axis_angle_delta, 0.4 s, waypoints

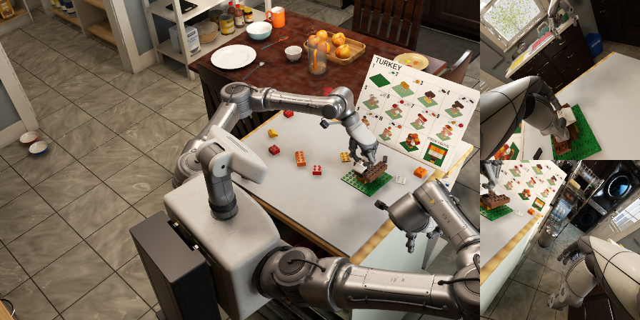R 504 -260 156, 0 0 -100, 100 0 0, 74, tips 11 6 134, 25 96 135, 7 96 135, -11 43 71. L 645 89 116, 1 0 -100, -12 99 0, 9, tips 17 -33 123, 18 -67 124, 7 -48 72, -11 -44 64. Base. Camera -313 -732 1291, 38 64 -67, 80 -59 -11

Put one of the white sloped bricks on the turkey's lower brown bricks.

right position: 0.0 0.0 0.0; rotation: 0.12 -0.15 0.98 0.1; gripper: 7.5; thumb: 0.0 0.0 0.0; index: 0.0 0.0 0.0; middle: 0.0 -0.1 0.0; ring: 0.0 0.0 0.0
left position: 0.7 0.7 -2.4; rotation: 0.75 0.61 -0.25 0.2; gripper: 0.0; thumb: 0.0 -0.4 -0.1; index: 0.0 0.4 -0.1; middle: 0.0 0.0 0.0; ring: 0.0 0.0 0.1
base: 0.0 0.0 0.0
